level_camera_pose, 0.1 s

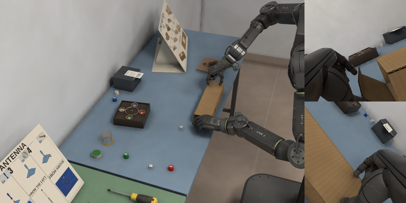R 284 1066 1578, 1 100 0, -100 1 9, 28, tips 13 11 104, 12 67 105, 5 36 62, -8 34 56, -18 33 50. L 190 1092 1292, -44 77 47, 82 55 -14, 29, tips 12 -10 104, 13 -67 105, 5 -37 63, -8 -34 55, -18 -33 50. Base. Camera 1920, -1 60 80, 100 3 0
R571767645501600500400501509028t500500500i500500500m500500500r500500500l500500500 L547773573456577547582555486029t500500500i500500500m500500500r500500500l500500500 B500500500

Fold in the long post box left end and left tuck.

R571768645500600500400500509028t501501501i500501501 L548771576460577549575558469028t501499501i500499500
